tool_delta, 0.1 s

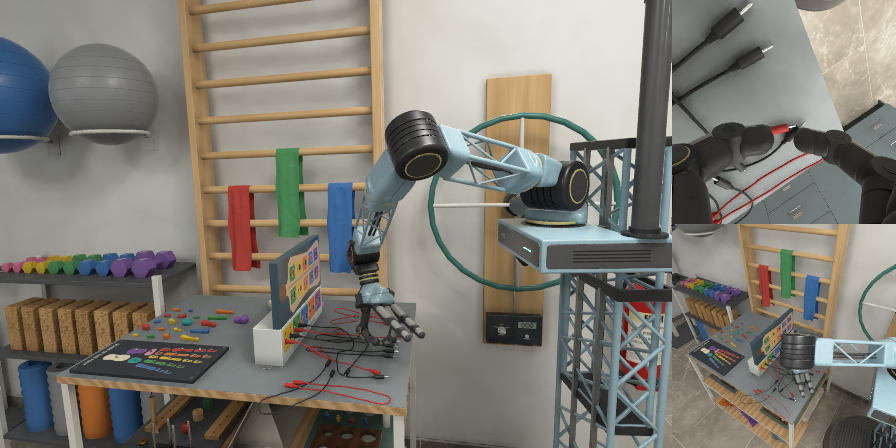R 111 527 1152, 14 92 -37, 67 -36 -65, 16, tips 0 -21 158, 30 124 157, 0 19 160, -30 125 157. Camera 1394, -1 15 99, 100 4 0

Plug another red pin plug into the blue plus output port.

R541471482492517470499t500500500i500500500m500500500r500500500
